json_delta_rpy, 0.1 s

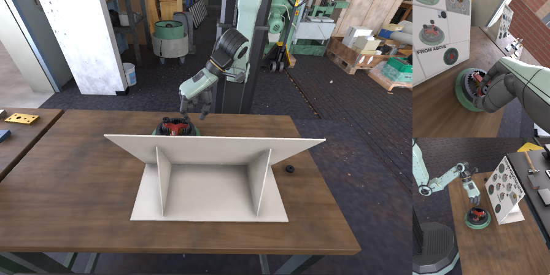R 455 -165 100, 1 -1 -100, 38 -92 1, 17, tips 19 31 148, 20 82 150, 9 53 77, -14 51 69. Base. Camera 1006 -88 511, -74 -5 -68, -9 99 4

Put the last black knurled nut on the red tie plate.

{"arm": {"position": {"x": 7.6, "y": 21.5, "z": 0.2}, "rotation": {"roll": -0.1, "pitch": -0.1, "yaw": 1.4}, "grip": 0.17, "middle": {"middle_x": -1.0, "middle_y": 0.6, "middle_z": 1.5}, "ring": {"ring_x": 0.0, "ring_y": -0.6, "ring_z": 1.3}}}
